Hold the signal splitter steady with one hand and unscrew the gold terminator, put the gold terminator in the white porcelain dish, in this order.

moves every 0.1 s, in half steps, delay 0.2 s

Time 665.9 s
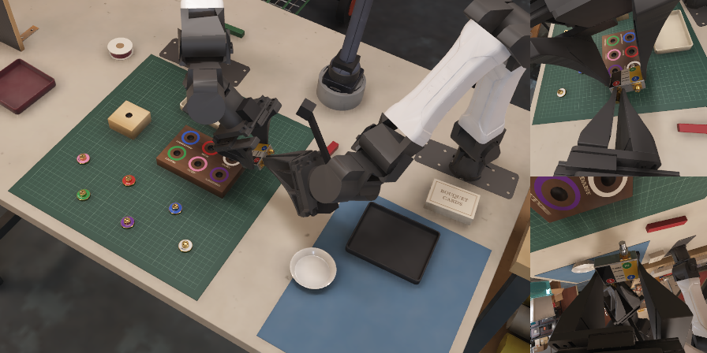C553 R512716423567568471545494589049 L511716417430559539562525574007

L501518496513492484518
hold
L501518496
hold
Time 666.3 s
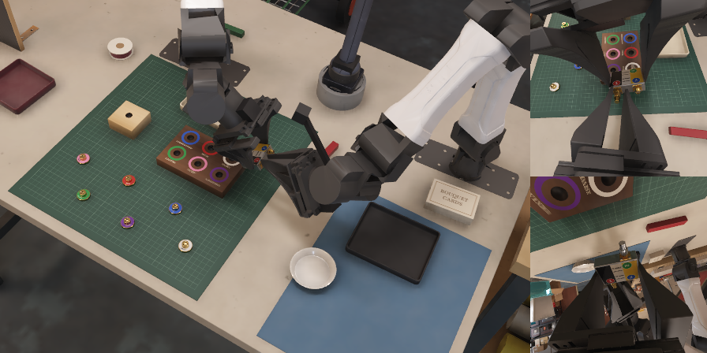C553 R512716423567568471545494589049 L511716417431560541560517578025

L499514494499498494500
L498514493470516515500
L499512492436536538500
L499512489401556559500
L497510485379570577500
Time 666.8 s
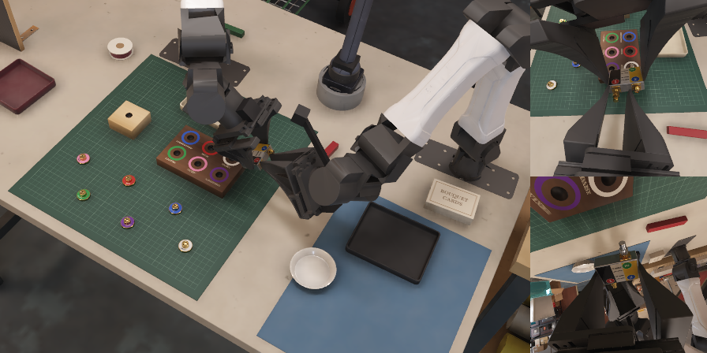C553 R512716423567568470545494589049 L511716417431560541561516578025

L498510483365576584500
L501510483359580589500
L501510486356580592500
L503508490355582594500
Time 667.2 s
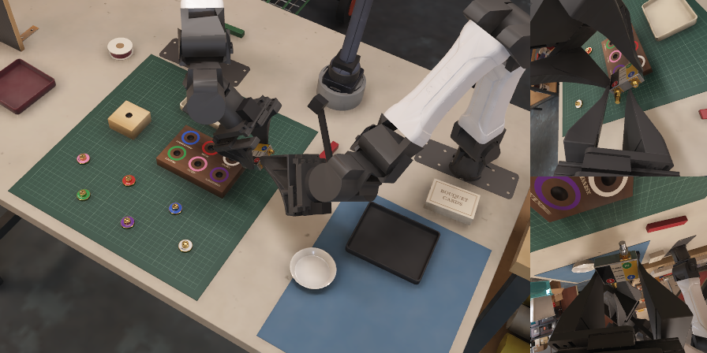C553 R512716423567568470545494589049 L511715417425556536566560545025

L502502494354584595500
L500492497354588598500
L500486500353590600500
L500482503354590601500
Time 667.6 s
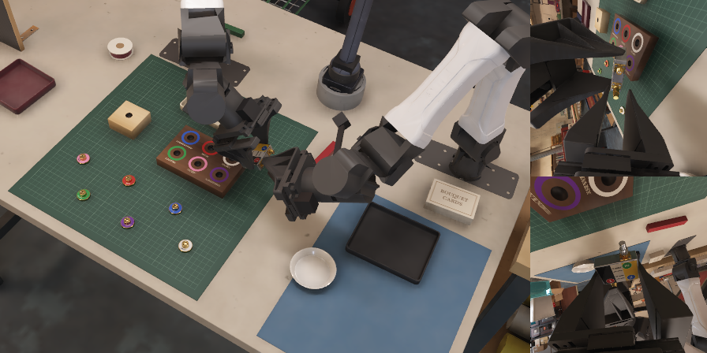C553 R512716423567568470545494589049 L511718416418547532542588479025

L504484508354590601500
L506488512354590601500
L504488514356592599500
L502488514354592601500
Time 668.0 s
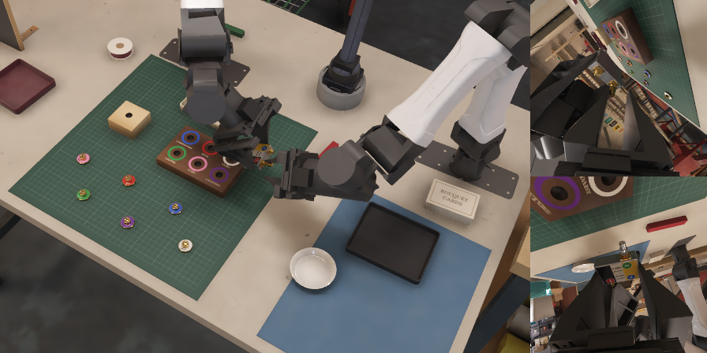C553 R512716423568568470545494589049 L511717416415535539490563423025

L500486513354592601500
L504488514357592598500
L504492514359592595500
L504490514366590590500
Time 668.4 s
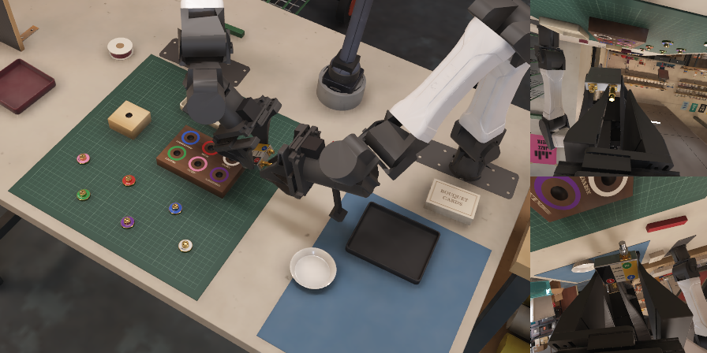C553 R512716423568568470545494589049 L511718416420530551445495417025

L500482513394574574500
L496476512428554555500
hold
hold
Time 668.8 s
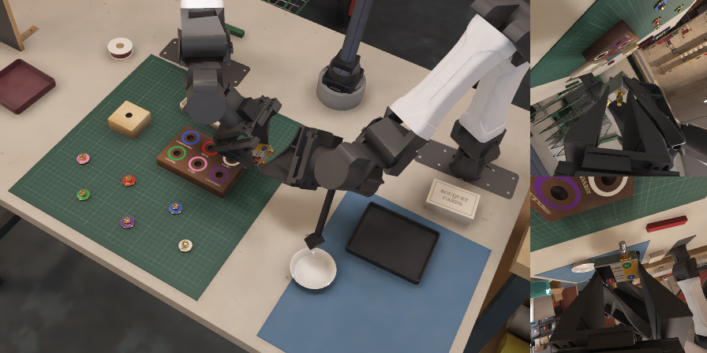C553 R512716423568568470545494589049 L512719416429536560435434463025

L497490510491512511475
L497490507
hold
hold
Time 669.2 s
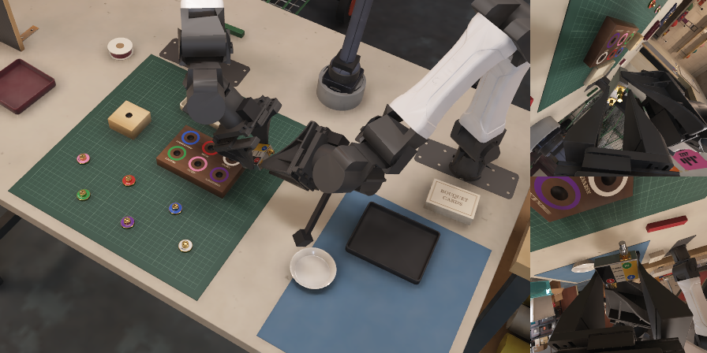C553 R512716423568568470545494589049 L512718416432538562440421483018

L498494506507502498500
L498492506535484479500
L497492503569462456500
L497492500601442435500
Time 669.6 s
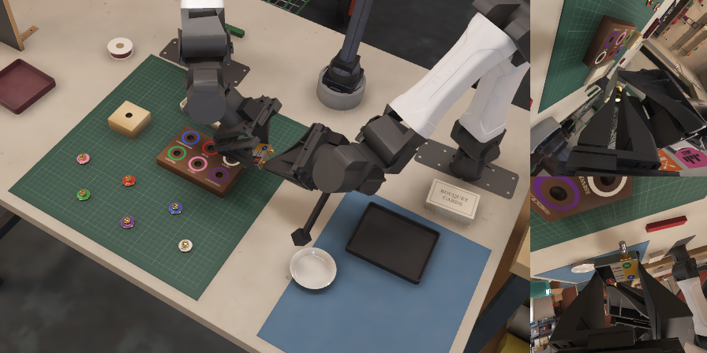C553 R512716423568568471545494589049 L512718416432538563441420484007

L498492499621428423500
L497494497631420418500
L497494497635416416500
L497496497637414413500
